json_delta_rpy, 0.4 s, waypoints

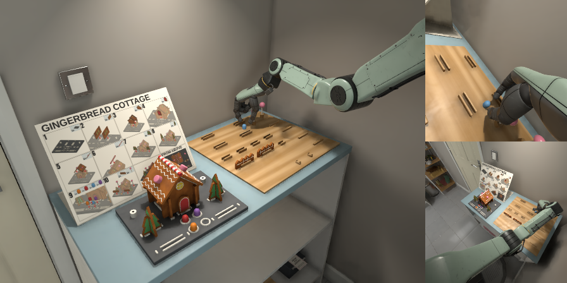R 796 115 49, 3 2 -100, 75 66 4, 13, tips 19 33 149, 21 79 150, 8 53 89, -13 49 79. Camera -253 689 631, 80 -32 -50, -39 -92 -4

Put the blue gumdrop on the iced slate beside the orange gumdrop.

{"arm": {"position": {"x": -5.3, "y": 7.4, "z": -17.8}, "rotation": {"roll": 0.0, "pitch": -0.1, "yaw": 0.1}, "grip": 0.12, "thumb": {"thumb_x": -0.1, "thumb_y": 0.2, "thumb_z": 0.0}, "index": {"index_x": -0.1, "index_y": 0.6, "index_z": 0.0}, "middle": {"middle_x": -0.1, "middle_y": -0.6, "middle_z": -0.4}, "ring": {"ring_x": -0.3, "ring_y": -0.1, "ring_z": -0.4}}}
